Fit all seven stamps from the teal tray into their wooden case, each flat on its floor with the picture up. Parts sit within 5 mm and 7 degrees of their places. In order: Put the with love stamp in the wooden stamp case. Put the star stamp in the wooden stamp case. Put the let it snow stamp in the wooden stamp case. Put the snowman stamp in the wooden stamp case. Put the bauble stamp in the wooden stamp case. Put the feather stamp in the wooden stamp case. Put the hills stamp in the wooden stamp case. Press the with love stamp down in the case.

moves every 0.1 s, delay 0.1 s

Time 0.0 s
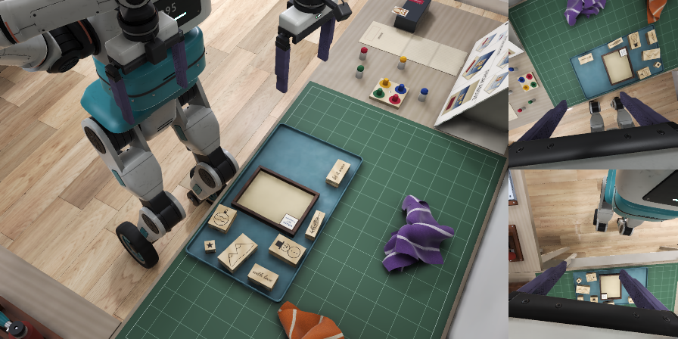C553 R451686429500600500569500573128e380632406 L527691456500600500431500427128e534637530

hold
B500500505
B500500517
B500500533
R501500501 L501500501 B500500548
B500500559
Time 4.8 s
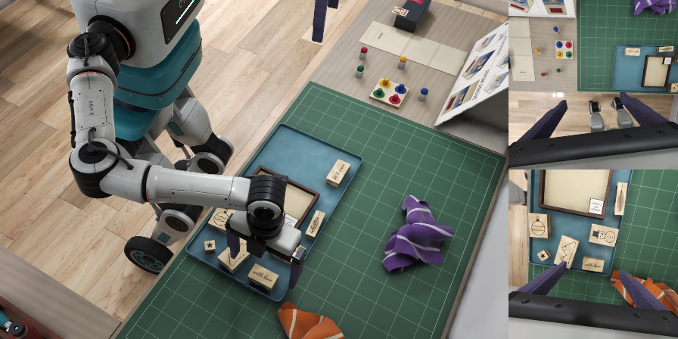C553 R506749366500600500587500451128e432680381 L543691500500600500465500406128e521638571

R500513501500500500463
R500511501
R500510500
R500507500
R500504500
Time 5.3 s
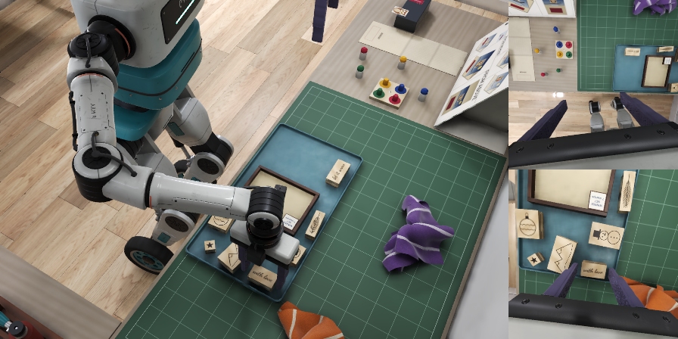C553 R505757367500600500587500451074e432683381 L543691501500600500465500406128e521638571

hold
hold
R500500500500500500470
hold
hold
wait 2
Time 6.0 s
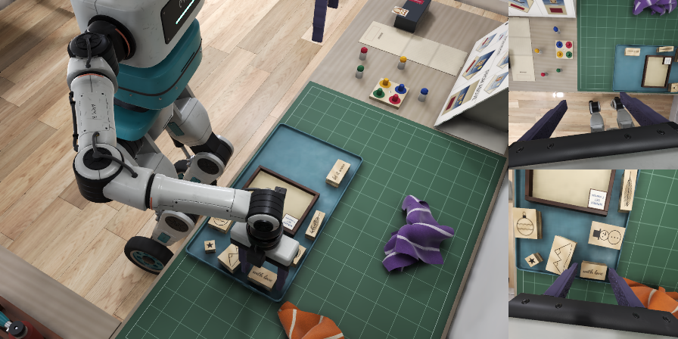C553 R505758367500600500587500451064e432683381 L543691501500600500465500406128e521638571

hold
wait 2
R500485500
R500472500500501500500
R500473504500507500500
R501480508501514500500
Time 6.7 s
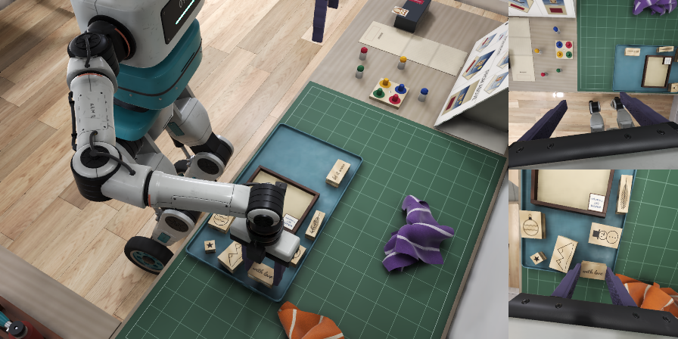C553 R505750367500600500586500449058e431680381 L543691501500600500465500406128e521638571

R502488512500521500500
R503494515500527500500
R503497519500533500500
R503497521501538500500e502494501
R503498523501542500500e503494501
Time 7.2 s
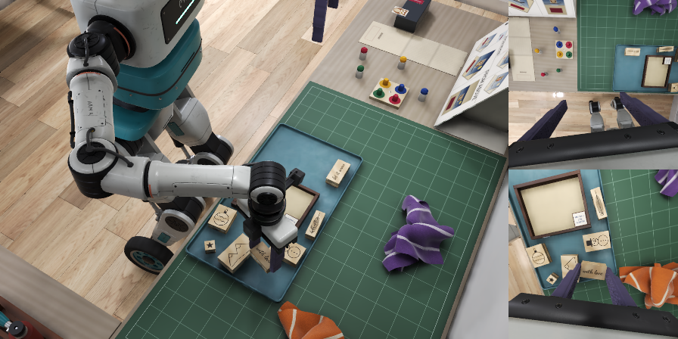C553 R506746374500600500557500418058e432679381 L543691501500600500465500406128e521638571

R504498524500545500500
R504499526500547500500
R504499527500549500500
R504500528500551500500
R504500528500551500500
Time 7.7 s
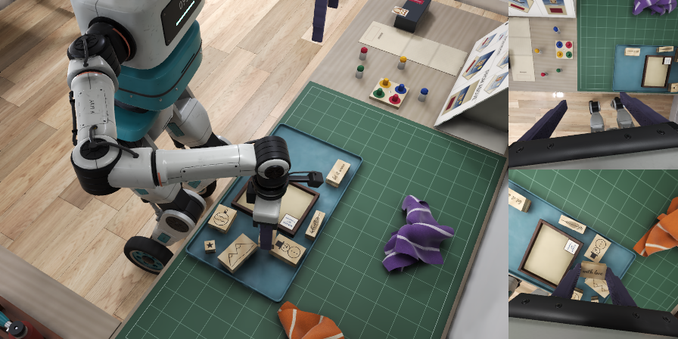C553 R509745388500600500474500403058e434678382 L543691501500600500465500406128e520638571

R504500527501551500500
R503501527501550500500
R503501526500548500500
R504501525500546500500e510496503
R504502524501544500500e509495503
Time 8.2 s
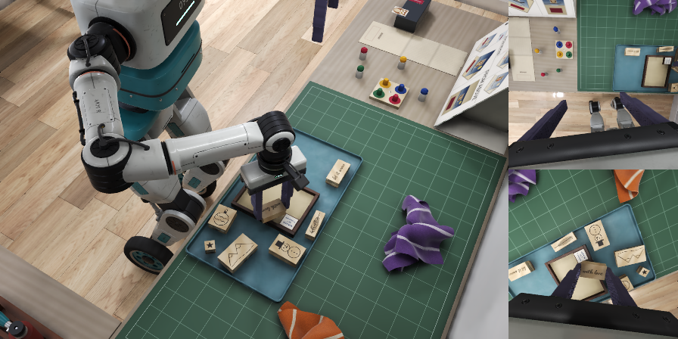C553 R511745403500600500406500465058e438678383 L543691501500600500465500406128e520638571

R503503522501541500500
R503503519500536500500
R502503516500531500500
R501506513500524500500
R501508510500517500500
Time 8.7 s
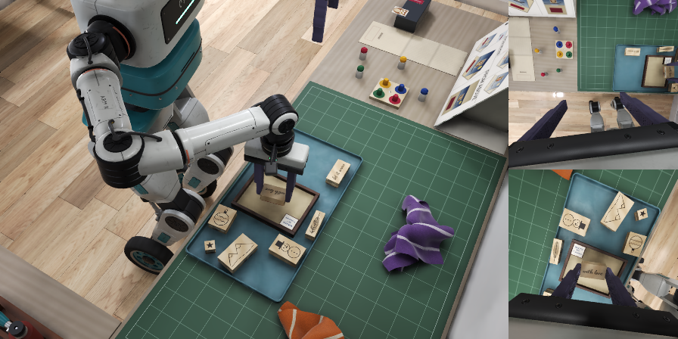C553 R512747414500600500407500536058e443677385 L543691501500600500465500406128e521638571

R501505505501510500500
hold
hold
hold
R500508500
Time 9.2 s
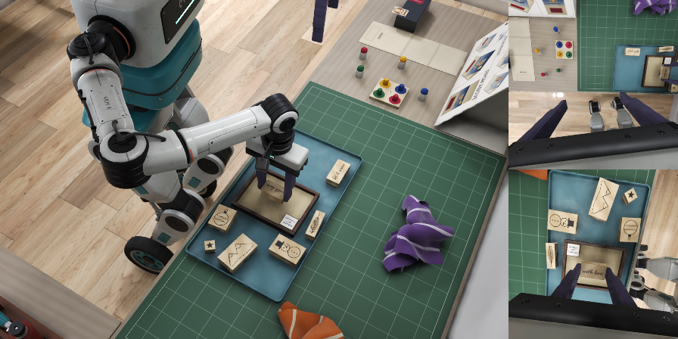C553 R513749417500600501414500551058e444677385 L543691501500600500465500406128e521638571

R501515501499500500500
R501514500
R500508500500500500500
R500508500
R500510500500500500510
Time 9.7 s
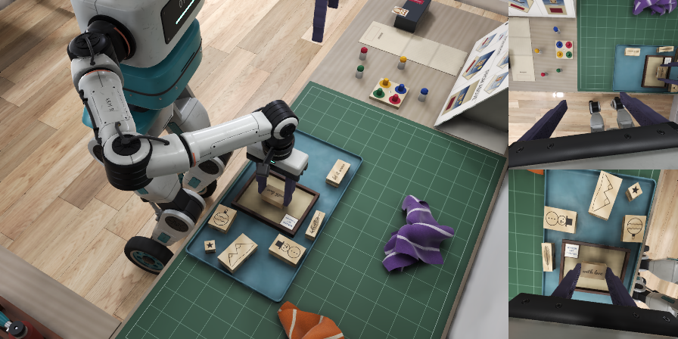C553 R513754417500600500414500552058e445679386 L543691501500600500465500406128e521638571

R500507500500500500508
hold
hold
hold
hold
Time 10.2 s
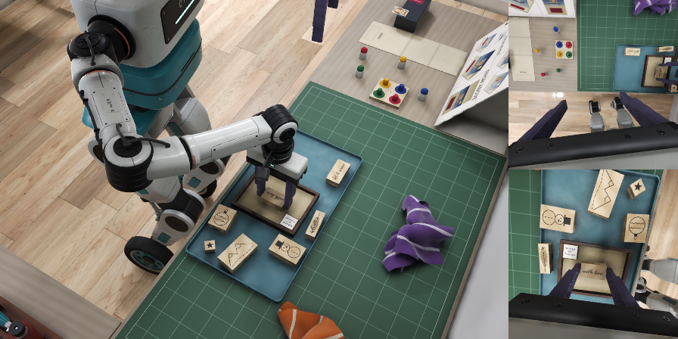C553 R513757417500600500414500552066e445681386 L543691501500600500465500406128e521638571

hold
hold
R500488500
R498478499500499500467
R490478492500495500500
R481484483500490500500
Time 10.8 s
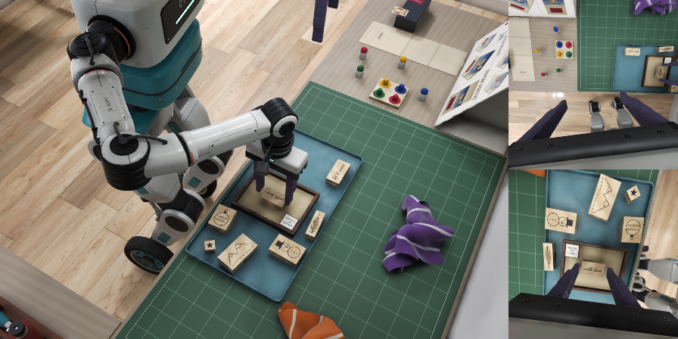C553 R512751417500600500413500550063e444679385 L543691501500600500465500406128e521638571

R471490473500485500500
R463496467500481500500
R458499463500479501500
R457500461500477501500
R458501462500478500500
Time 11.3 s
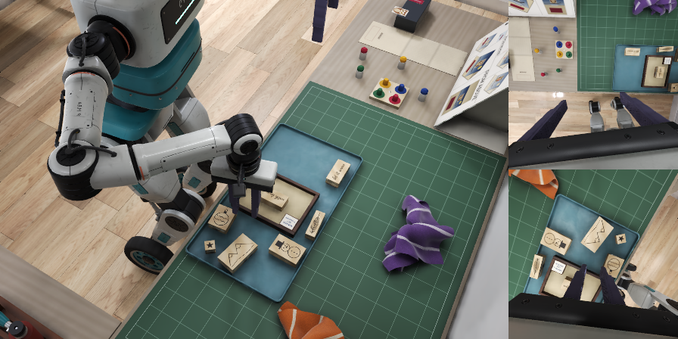C553 R493747400500600500402500519033e423679380 L543691501500600500465500406128e521638571

R461503466500479500500
R468507472499483501500
R476510479499487501500
R487507489
R496503496
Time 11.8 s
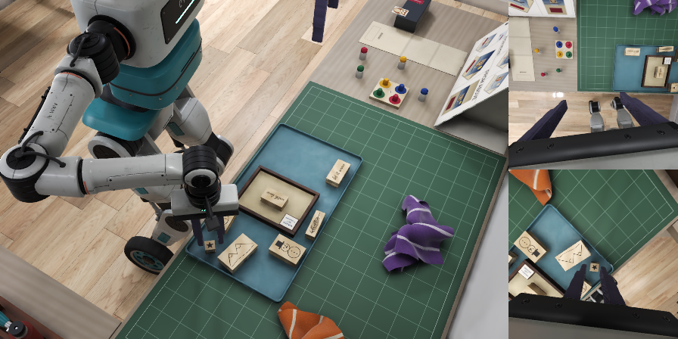C553 R476750384500600500401500487033e401681381 L543691501500600500465500406128e521638571

hold
hold
R501508501
R502516501
R501516501
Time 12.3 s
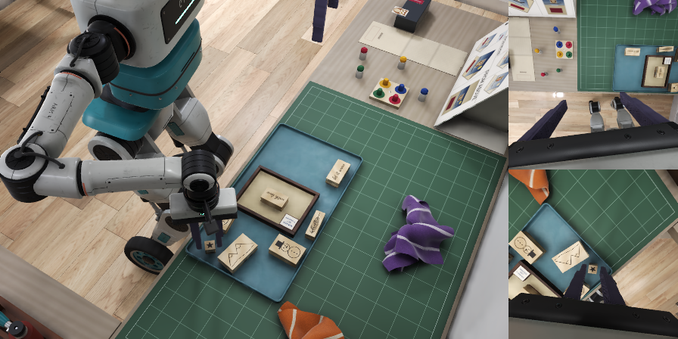C553 R476753384500600500401500487033e400682381 L543691501500600500465500406128e521638571

R500512500
R500508500
hold
R500501500
R500500500500501500479
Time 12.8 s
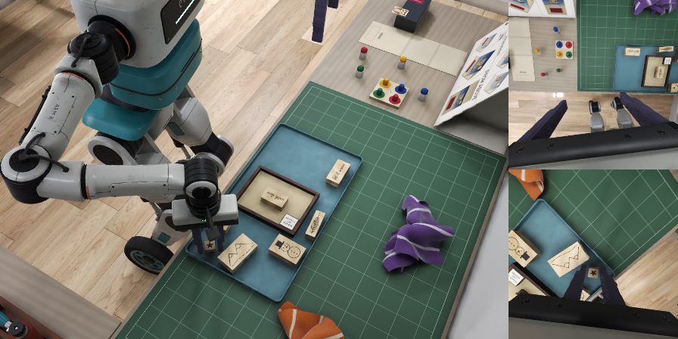C553 R476758384500600500401500487033e401683381 L543691501500600500465500406128e521638571

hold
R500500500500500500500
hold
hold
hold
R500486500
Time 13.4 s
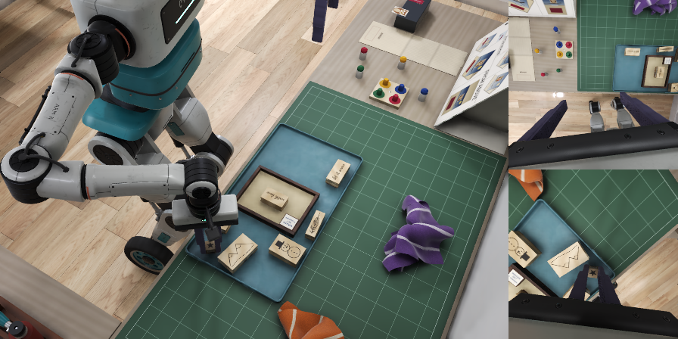C553 R476758384500600500401500488022e401683381 L543691501500600500465500406128e521638571

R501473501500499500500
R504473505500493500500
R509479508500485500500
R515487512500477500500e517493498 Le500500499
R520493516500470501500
